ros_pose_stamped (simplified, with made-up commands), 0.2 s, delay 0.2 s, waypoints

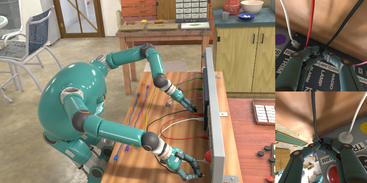R 749 -525 876, 73 9 -68, 17 94 30, 0, tips 0 -10 145, 12 14 147, -12 0 143. L 698 -49 882, 73 3 -69, -30 91 -28, 0, tips 0 11 145, 12 -12 147, -12 0 143. Base. Camera 800 -1381 1717, -25 84 -47, 97 24 -8
right_pose: {position: {x: 0.7493, y: -0.5250, z: 0.8763}, orientation: {x: 0.138, y: 0.906, z: 0.108, w: 0.386}}
right_gripper: {position: 0.0000}
right_thumb: {thumb_x: 0.0000, thumb_y: -0.0095, thumb_z: 0.1447}
right_index: {index_x: 0.0115, index_y: 0.0138, index_z: 0.1472}
right_middle: {middle_x: -0.0115, middle_y: 0.0004, middle_z: 0.1433}
left_pose: {position: {x: 0.6984, y: -0.0491, z: 0.8818}, orientation: {x: -0.199, y: 0.897, z: -0.069, w: 0.389}}
left_gripper: {position: 0.0001}
left_thumb: {thumb_x: 0.0000, thumb_y: 0.0113, thumb_z: 0.1452}
left_index: {index_x: 0.0115, index_y: -0.0120, index_z: 0.1468}
left_middle: {middle_x: -0.0115, middle_y: 0.0002, middle_z: 0.1433}
base: {forward: 0.0000, left: 0.0000, turn_left: 0.000}

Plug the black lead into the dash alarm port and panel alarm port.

right_pose: {position: {x: 0.7697, y: -0.5250, z: 0.8823}, orientation: {x: 0.142, y: 0.905, z: 0.106, w: 0.387}}
right_thumb: {thumb_x: 0.0000, thumb_y: -0.0023, thumb_z: 0.1417}
right_index: {index_x: 0.0115, index_y: 0.0007, index_z: 0.1420}
right_middle: {middle_x: -0.0115, middle_y: 0.0002, middle_z: 0.1431}
left_pose: {position: {x: 0.7182, y: -0.0472, z: 0.8831}, orientation: {x: -0.199, y: 0.897, z: -0.069, w: 0.389}}
left_gripper: {position: 0.0000}
left_thumb: {thumb_x: 0.0000, thumb_y: 0.0038, thumb_z: 0.1423}
left_index: {index_x: 0.0115, index_y: 0.0016, index_z: 0.1418}
left_middle: {middle_x: -0.0115, middle_y: 0.0003, middle_z: 0.1439}
base: {forward: -0.0002, left: 0.0000, turn_left: 0.000}
